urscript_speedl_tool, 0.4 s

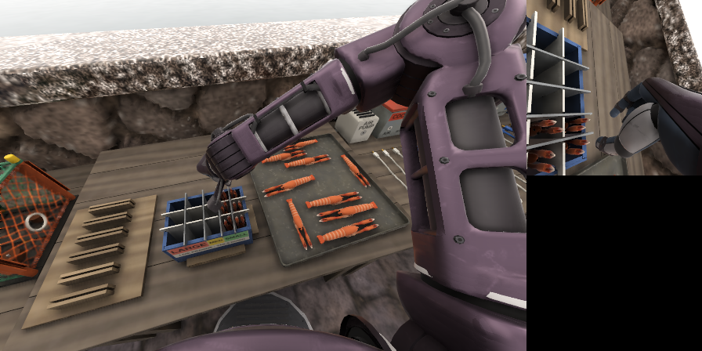R -111 355 284, 14 95 28, -87 -1 49, 19, tips 12 17 105, 13 61 106, 5 36 62, -8 34 55, -18 33 50. Base. Head -1 50. Camera 522, 0 77 64, 100 0 0

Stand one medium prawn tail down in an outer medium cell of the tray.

speedl(in_tool([-0.007, 0.002, -0.004, 0.00, 0.00, 0.00]), a=5)
rq_move(195)
set_thumb([0.000, 0.000, 0.000])
set_index([0.000, 0.000, 0.000])
set_middle([0.000, 0.000, 0.000])
set_ring([0.000, 0.000, 0.000])
set_little([0.000, 0.000, 0.000])
set_base([0.000, 0.000, 0.000])
set_head([0.00, 0.00])
